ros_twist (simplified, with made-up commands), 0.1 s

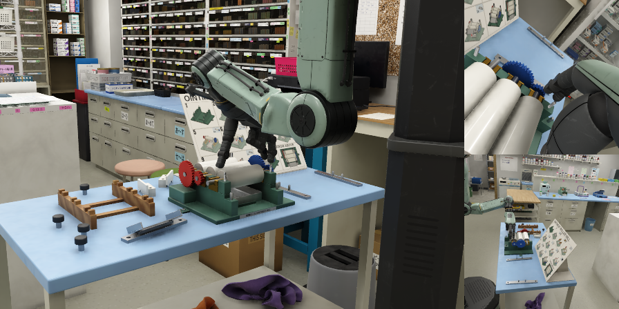R 324 -265 131, 1 0 -100, -48 -88 -1, 115, tips 15 -22 143, 28 134 146, 5 135 149, -14 52 67. Base. Camera -135 867 420, 39 -89 -22, -92 -40 2

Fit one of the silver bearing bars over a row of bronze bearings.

twist: {linear: {x: -0.104, y: 0.054, z: 0.002}, angular: {x: 0.00, y: 0.00, z: 0.00}}
gripper: {position: 0.115}
thumb: {thumb_x: 0.000, thumb_y: 0.000, thumb_z: 0.000}
index: {index_x: 0.000, index_y: 0.000, index_z: 0.000}
middle: {middle_x: 0.000, middle_y: 0.000, middle_z: 0.000}
ring: {ring_x: 0.000, ring_y: 0.000, ring_z: 0.000}
cmd_vel: {linear: {x: 0.000, y: 0.000}, angular: {z: 0.00}}
